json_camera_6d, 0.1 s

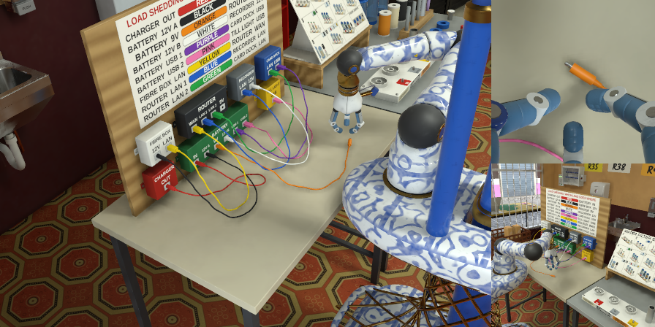R 321 -117 1629, 11 67 73, -20 73 -65, 26, tips 0 -21 147, 18 10 147, -18 11 147. Base. Camera 975, -8 -80 -60
{"arm": {"position": [0.321, -0.117, 1.629], "rotation": [0.974, 0.075, -0.211, -0.198, 0.734, -0.649], "gripper": 0.026, "thumb": [0.000, -0.021, 0.147], "index": [0.018, 0.010, 0.147], "middle": [-0.018, 0.011, 0.147]}, "base": [0.000, 0.000, 0.000]}

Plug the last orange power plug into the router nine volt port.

{"arm": {"position": [0.324, -0.114, 1.631], "rotation": [0.973, 0.080, -0.218, -0.206, 0.734, -0.648], "gripper": 0.025, "thumb": [0.000, -0.021, 0.147], "index": [0.018, 0.010, 0.146], "middle": [-0.018, 0.010, 0.147]}, "base": [0.000, 0.000, 0.000]}
